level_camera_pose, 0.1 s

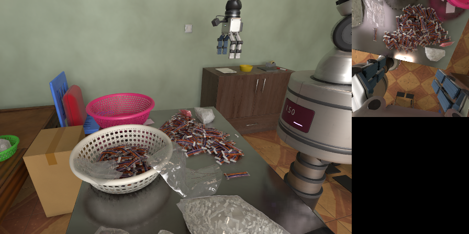R 239 140 941, 0 100 0, -19 0 98, 120. Camera 1311, 0 43 90, 100 -1 0
R560535485500600500481500598120

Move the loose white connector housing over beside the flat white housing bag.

R560535485500600500481500598114
